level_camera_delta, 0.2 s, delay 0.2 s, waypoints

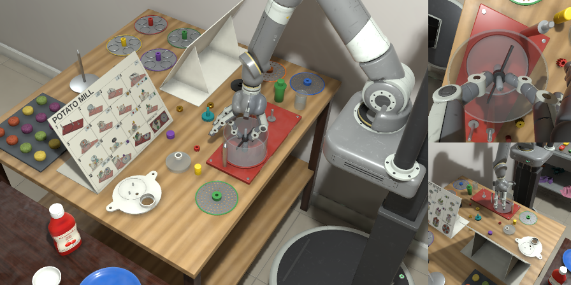R 107 1275 1268, -7 99 -15, -97 -3 23, 19, tips 0 -23 176, 30 110 168, 0 19 178, -30 110 168. Camera 1373, 0 72 69, 100 0 0

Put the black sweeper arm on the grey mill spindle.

R500507500501501501486t500503499i500499501m500496499r500500500
